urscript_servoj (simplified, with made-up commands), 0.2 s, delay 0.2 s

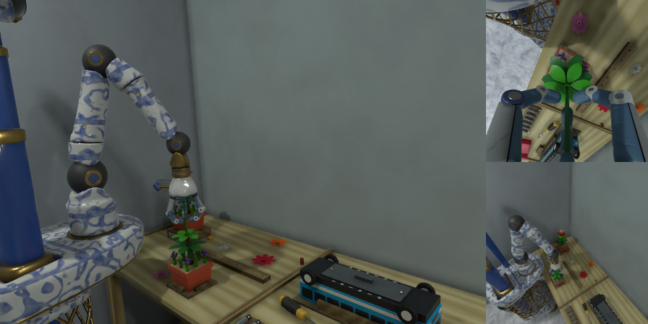R joints 17 7 -34 142 8 32 -44, 240 -209 222, 0 0 -100, 97 -24 0, 21, tips 0 -19 133, 16 10 133, -16 10 133. Torso joints 578. Base. Camera -552 -942 599, 83 53 -18, 53 -85 -6
servoj([0.3007, 0.1301, -0.5880, 2.4758, 0.1451, 0.5614, -0.7614])
rq_move(217)
set_thumb([0.000, -0.019, 0.133])
set_index([0.016, 0.010, 0.133])
set_middle([-0.016, 0.010, 0.133])
set_torso([0.578])
set_base([0.000, 0.000, 0.0000])

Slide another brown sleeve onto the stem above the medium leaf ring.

servoj([0.2476, -0.0674, -0.5920, 2.4003, -0.0465, 0.7981, -0.5588])
rq_move(216)
set_index([0.016, 0.010, 0.132])
set_middle([-0.016, 0.010, 0.132])
set_base([0.000, 0.000, 0.0003])
